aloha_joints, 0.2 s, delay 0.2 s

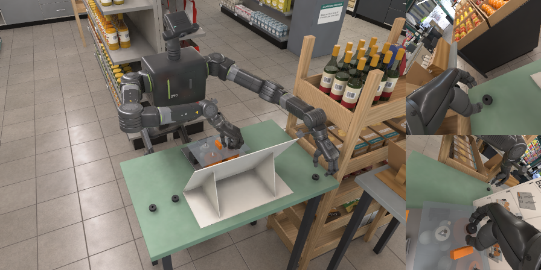R joints 101 20 -95 104 76 -54 35, 446 71 98, 0 -1 -100, 57 82 -1, 33, tips 14 23 124, 24 71 126, 6 71 125, -10 40 66, -21 40 59. L joints 81 29 -56 41 52 -63 15, 728 350 68, 0 0 -100, -99 -13 0, 45, tips 15 -17 124, 23 -76 126, 6 -77 126, -10 -40 66, -22 -39 60. Torso joints 260. Base. Camera 1319 -508 992, -70 35 -63, 46 89 -1
[1.421, 0.508, -0.975, 0.721, 0.911, -1.103, 0.268, 0.46, 0.015, -0.017, 0.124, 0.023, -0.076, 0.126, 0.006, -0.077, 0.126, -0.010, -0.040, 0.066, -0.022, -0.039, 0.060, 1.768, 0.356, -1.665, 1.817, 1.321, -0.949, 0.610, 0.34, 0.014, 0.023, 0.124, 0.024, 0.071, 0.126, 0.006, 0.071, 0.125, -0.010, 0.040, 0.066, -0.021, 0.040, 0.059, 0.260, 0.000, 0.000, 0.000]

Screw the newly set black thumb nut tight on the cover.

[1.423, 0.509, -0.975, 0.724, 0.911, -1.107, 0.269, 0.46, 0.015, -0.017, 0.124, 0.023, -0.076, 0.126, 0.006, -0.077, 0.126, -0.010, -0.040, 0.066, -0.021, -0.039, 0.059, 1.617, 0.325, -1.482, 1.555, 1.816, -1.065, -0.456, 0.34, 0.014, 0.023, 0.124, 0.024, 0.070, 0.125, 0.006, 0.070, 0.125, -0.010, 0.041, 0.065, -0.021, 0.039, 0.060, 0.259, 0.000, 0.000, 0.000]
